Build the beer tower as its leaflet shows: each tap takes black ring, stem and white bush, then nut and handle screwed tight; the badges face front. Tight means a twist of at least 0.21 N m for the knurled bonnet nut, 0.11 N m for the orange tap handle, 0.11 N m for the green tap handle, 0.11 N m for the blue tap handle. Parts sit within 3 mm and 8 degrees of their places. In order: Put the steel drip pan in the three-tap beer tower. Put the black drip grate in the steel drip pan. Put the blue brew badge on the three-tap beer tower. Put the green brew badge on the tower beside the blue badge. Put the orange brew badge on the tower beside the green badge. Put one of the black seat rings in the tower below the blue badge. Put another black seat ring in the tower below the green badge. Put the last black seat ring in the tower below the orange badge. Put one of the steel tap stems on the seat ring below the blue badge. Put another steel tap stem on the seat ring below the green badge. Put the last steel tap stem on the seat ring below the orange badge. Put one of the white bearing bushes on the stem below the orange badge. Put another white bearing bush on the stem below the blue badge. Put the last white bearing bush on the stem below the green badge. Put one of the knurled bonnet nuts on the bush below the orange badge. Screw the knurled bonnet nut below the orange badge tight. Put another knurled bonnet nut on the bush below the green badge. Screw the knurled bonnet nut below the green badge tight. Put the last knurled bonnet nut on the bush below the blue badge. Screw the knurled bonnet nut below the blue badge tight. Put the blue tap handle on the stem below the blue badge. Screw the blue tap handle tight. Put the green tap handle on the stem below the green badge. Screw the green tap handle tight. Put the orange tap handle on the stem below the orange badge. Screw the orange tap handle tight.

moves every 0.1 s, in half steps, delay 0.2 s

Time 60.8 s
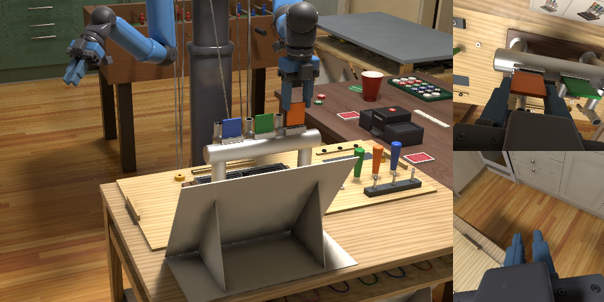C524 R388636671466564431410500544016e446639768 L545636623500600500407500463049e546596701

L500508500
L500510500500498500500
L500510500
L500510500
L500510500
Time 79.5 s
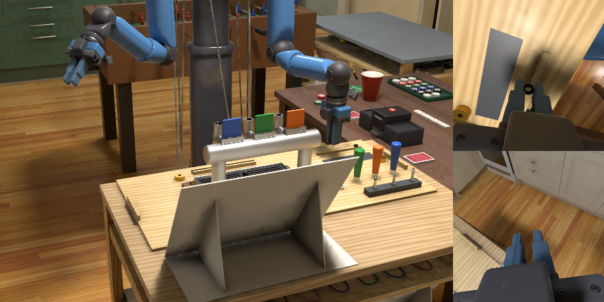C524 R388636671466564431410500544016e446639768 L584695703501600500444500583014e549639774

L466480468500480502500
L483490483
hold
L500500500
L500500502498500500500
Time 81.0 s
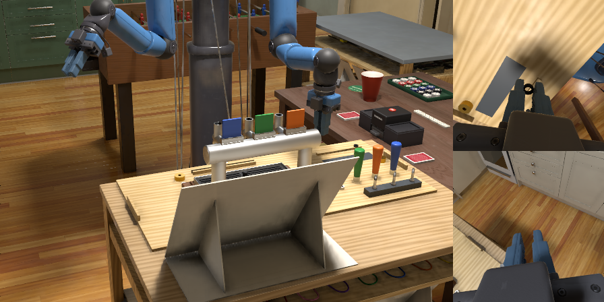C524 R388627671466564431410500544016e446630768 L575681695500600500430500572014e550630770

hold
hold
hold
L489482486498484500500
L476462468496468503500
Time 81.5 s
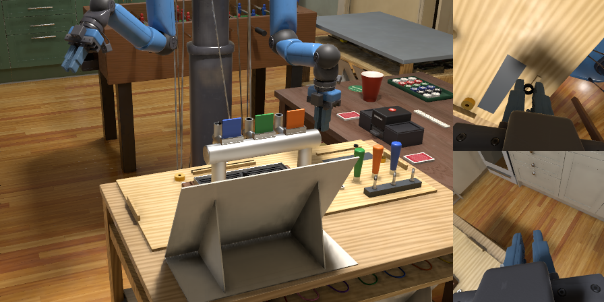C524 R388626671466564431410500544016e446629768 L575680695500600500430500572014e550629770

L467448451496456503500
L461440440494446503500
L458436436494444501500
L456438437494448503500
L454442435494452503500
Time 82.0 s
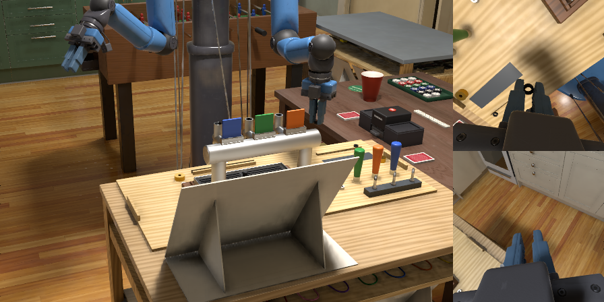C524 R388626671466564431410500544016e446629768 L567668683500600495409501541014e551627760

L450446436494458503500
L448448434496462503500
L446450435497466505500
L441454433497470505500
L437460434499474504500
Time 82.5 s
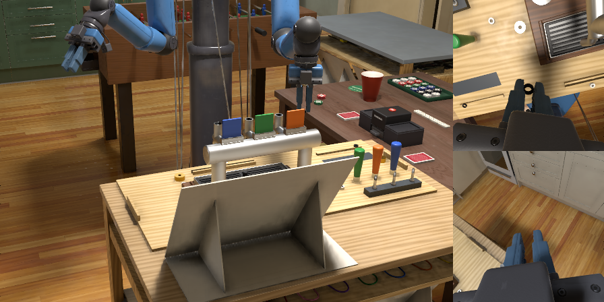C524 R388626671466564431410500544016e446629768 L554652665500600491400500500014e549622742

L434466437501476504500
L430474439500476502500
L425488444502478502500
L422500451506482501500
L426508460508486501500
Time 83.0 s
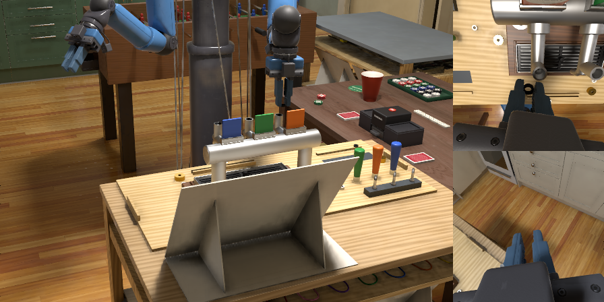C524 R388626671466564431410500544016e446629768 L535643647500600492403498476014e541612725

L437512468508488501500
L453510476506492501500
L467508484504494501500
L480504491
L489502496
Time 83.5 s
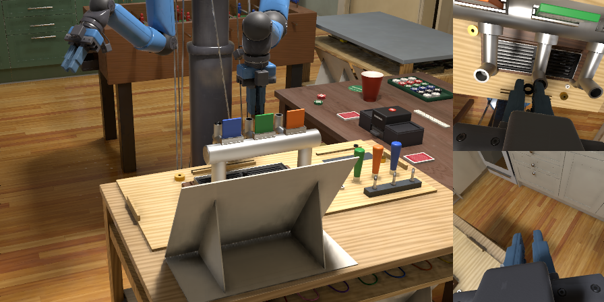C524 R387626671466564431410500544016e446629768 L518646638501600499407500464014e533602715

L494500499
hold
L500500500
hold
hold
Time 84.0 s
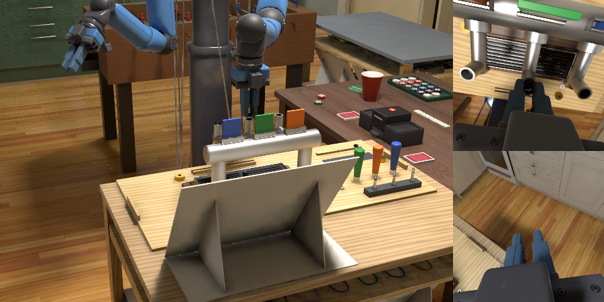C524 R388626671466564431410500544016e446629768 L515646637500600500407500464014e533601714

hold
L500502500
L500506500
L500508500
L500508500
L500508500
L500506502
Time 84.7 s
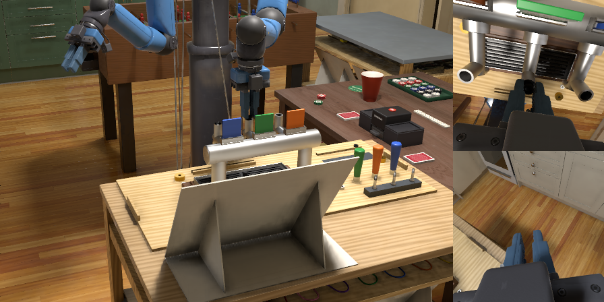C524 R388626671466564431410500544016e446629768 L515648637500600500407500464014e533601714

L500504502
L500500500500498500500
hold
L500500500
L500500500500500500513
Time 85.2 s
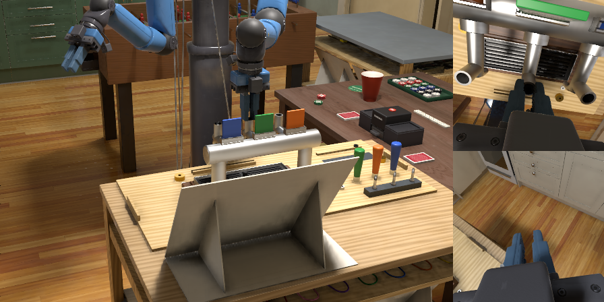C524 R388626671466564431410500544016e446629768 L516649637500600500407500463014e533602714

hold
hold
hold
hold
hold
L500498502
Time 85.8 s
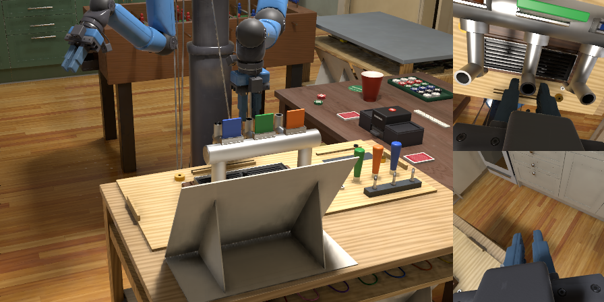C524 R388626671466564431410500544016e446629768 L515649637500600500407500463027e533602714

L499488504
L502480512500504500500
L519474529491518497500
R500500502 L541474548483532495500
L556472561479540496500
L563472568479544496500
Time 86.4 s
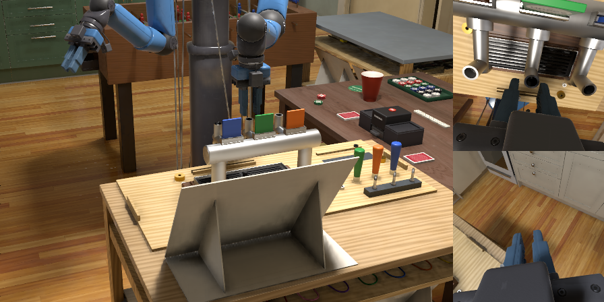C524 R387626671466564431410500544016e446629768 L518645641501600495404500472027e535609722

L568480571481542495500
L571494571485538495500
L573508568493532495500
L573518566497526494500
L574528564501522492500
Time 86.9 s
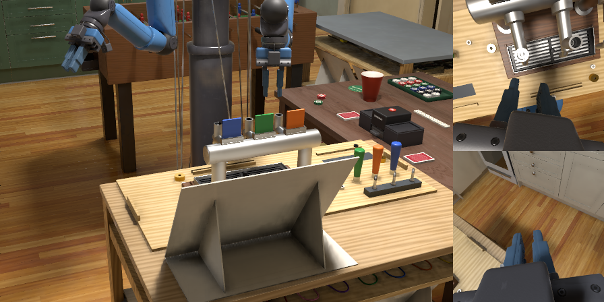C524 R388626671466564431410500544016e446629769 L538640662499597477401502512027e544623744

L574536564503520491500
L574538564503518491500
L572538562505516491500
L572542560505516491500
L571546558505518491500
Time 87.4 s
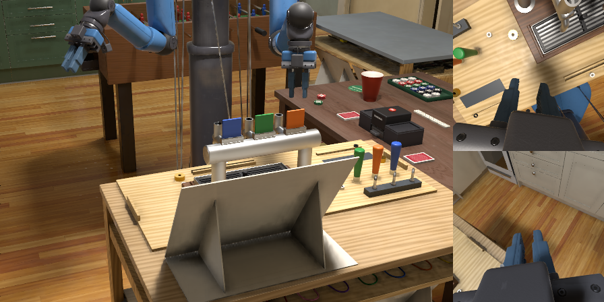C524 R388626671466564431410500544016e446629769 L557648677501597478405508529027e549628763

L569550557505518493500
L567554555505520495500
L566558553508522497500
L564562552508522499500
L562566550510522498500
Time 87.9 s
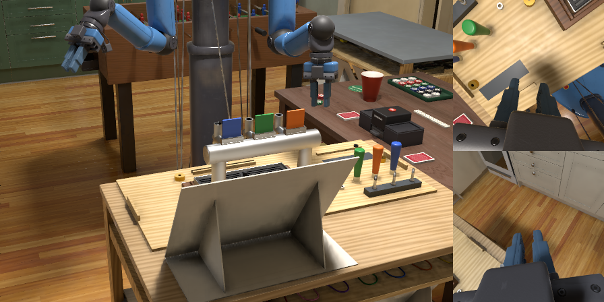C524 R388626671466564431410500544016e446629769 L576662693503598482412511546027e548629776

L561568546510522498500
L559568546510522500500
L559568546512524500500
L561568546512524498500
L561566546509522496500
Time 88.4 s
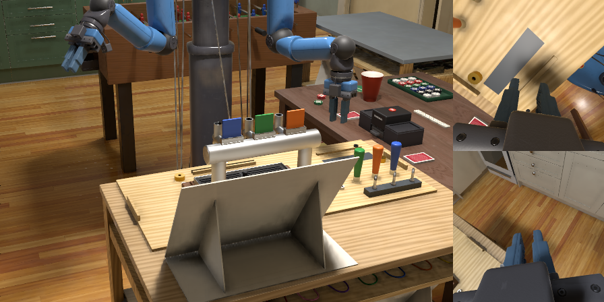C524 R388626671466564431410500544016e446629769 L593681707499600490424506565027e548629777

L556560541508520497500
L545550535508516499500
L533536525508512499500
L523522514504508497500
L512510508502504498500
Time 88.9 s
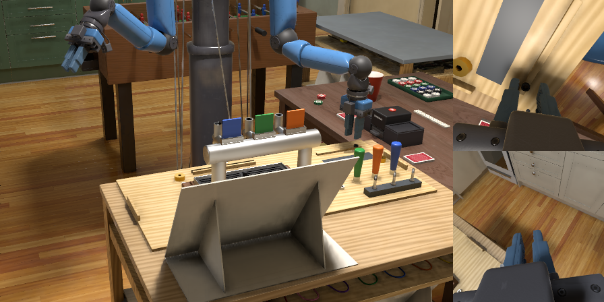C524 R388626671466564431410500544016e446629769 L607697718499600499438500578027e552629774

hold
hold
hold
L500510498
L498520498
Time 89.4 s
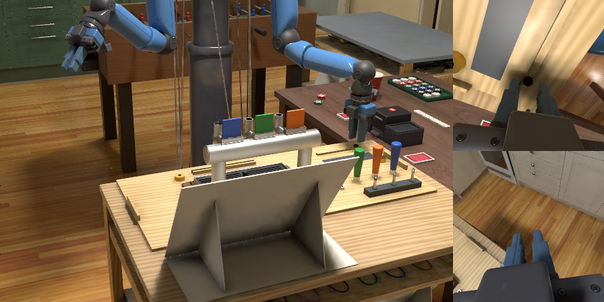C524 R388626671466564431410500544016e446629769 L609699719500600500440500580027e552629773

L498522498
L500520500
hold
L500502500
hold
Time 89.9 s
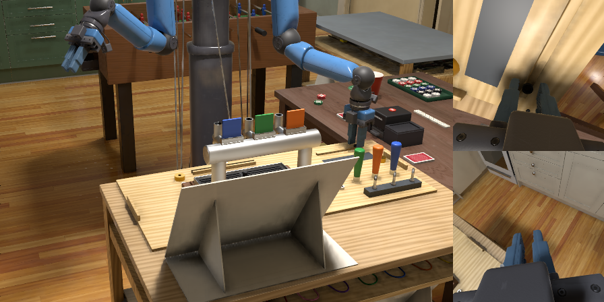C524 R388626671466564431410500544016e446629769 L609704719500600500440500580027e553629773

hold
L500500500500500500472
hold
hold
hold
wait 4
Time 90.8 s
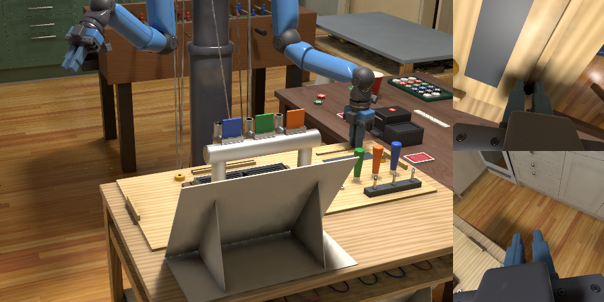C524 R388626671466564431410500544016e446629769 L609704719500600500440500580014e553629773

L500492500
L500480500
L490464490500494500500
L475450472498482500500
L460440458498474500500
L453434452498468500500
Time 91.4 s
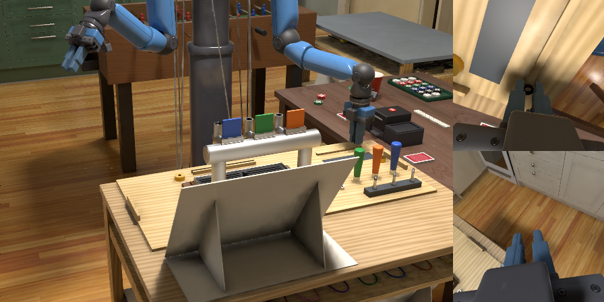C524 R388626671466564431410500544016e446629769 L608698717500600500437500578014e552629774

L452430448496466501500
L452428446496466503500
L449428444496466503500
L449430444496464503500
L449432442496464503500
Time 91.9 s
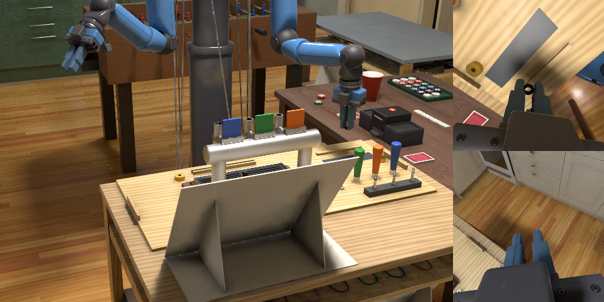C524 R388626671466564431410500544016e446629769 L595679703501600497416502555014e551629771

L449434440494464503500
L446436436493464505500
L446438435491464506500
L446442435491464506500
L443442433489462506500
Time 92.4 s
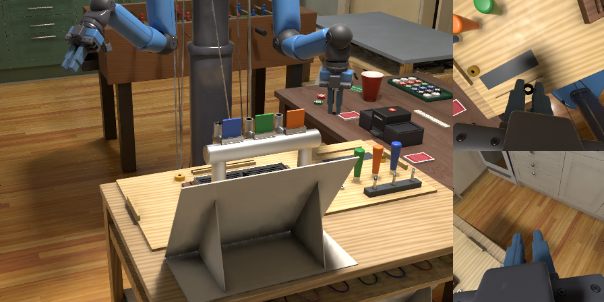C524 R388626671466564431410500544016e446629769 L580661687500600492403502523014e553628761

L443446431487462506500
L443450431489464506500
L439456432492466503500
L433464431496470503500
L429480433502474502500
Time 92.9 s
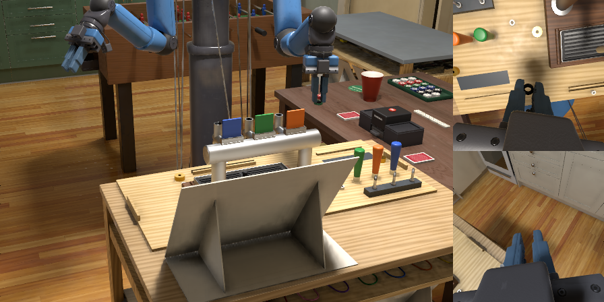C524 R388626671466564431410500544016e446629769 L564646668500598483401498488014e552624747

L426496436511478502500
L429506444515482503500
L437512452517488503500
L449514464515494503500
L463510474511496504500
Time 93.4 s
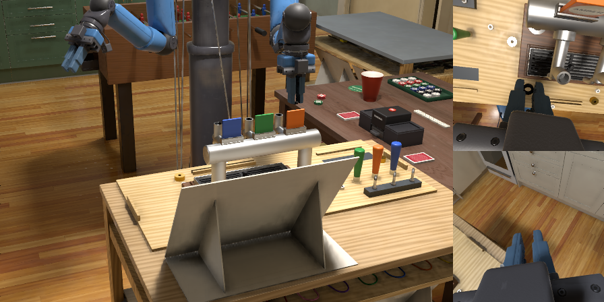C524 R388626671466564431410500544016e446629769 L545644651502600491406499466014e545615729

L475506484507496503500
L486502490504498501500
L493502495
hold
L498500500
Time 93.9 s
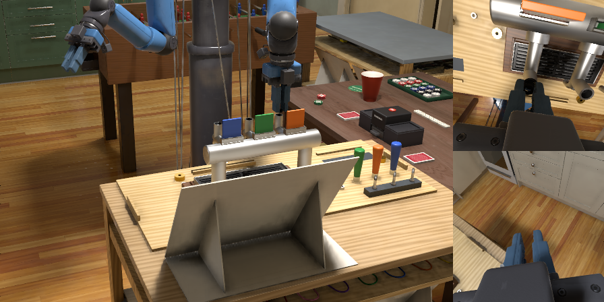C524 R388626671466564431410500544016e446629769 L537646645500600500407500463014e542610722

hold
hold
hold
L502504500
L502508500
L500508502
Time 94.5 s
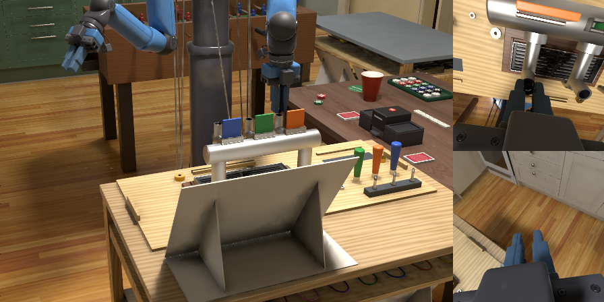C524 R388626671466564431410500544016e446629769 L536647645500600500407500463014e542610722

L500508500
L500506500
L500506500
hold
hold
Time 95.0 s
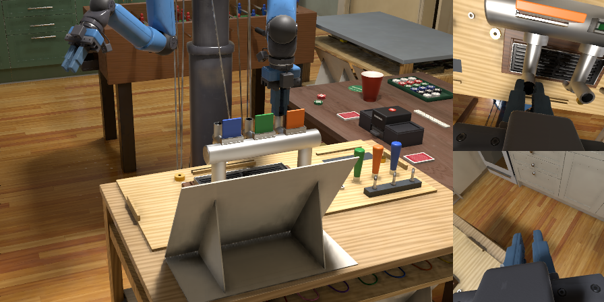C524 R388626671466564431410500544016e446629769 L536649645500600500407500463014e542610722

hold
L500500500500498500514
hold
hold
hold
hold
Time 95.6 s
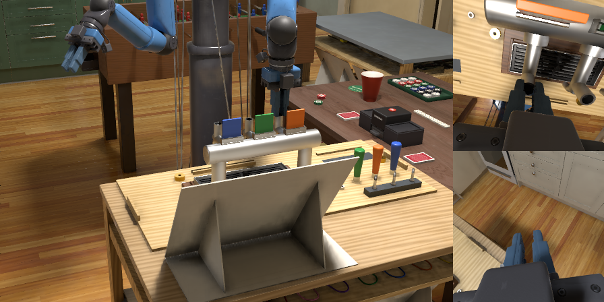C524 R388626671466564431410500544016e446629769 L536649645500600500407500463014e542610722

hold
L502494500
L503482495
L521474494493500497500
L553470499481500493500
